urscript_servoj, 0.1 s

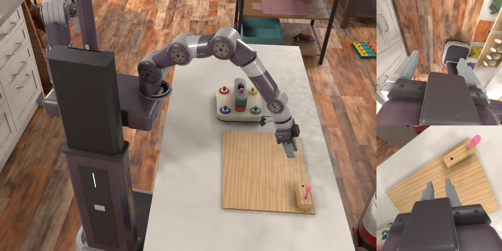R joints 100 48 9 82 1 18 1, -42 -744 156, -7 -39 -92, -98 21 -1, 30. L joints 24 14 26 84 0 56 -24, 435 353 288, 0 0 -100, 0 -100 0, 94. Torso joints 737. Base. Camera -1220 -594 1219, 75 16 -64, 22 -98 1
servoj([1.7538, 0.8399, 0.1576, 1.4231, 0.0087, 0.3147, 0.0194]) # right
rq_move(175) # right
servoj([0.4157, 0.2413, 0.4544, 1.4684, 0.0014, 0.9802, -0.4166]) # left
rq_move(0) # left
set_torso([0.737])
set_base([0.000, 0.000, 0.0000])

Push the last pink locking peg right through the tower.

servoj([1.8507, 0.9827, 0.0918, 1.2197, 0.1363, 0.4305, -0.2389]) # right
servoj([0.4151, 0.2400, 0.4550, 1.4697, 0.0002, 0.9784, -0.4152]) # left
set_base([0.000, 0.000, 0.0002])
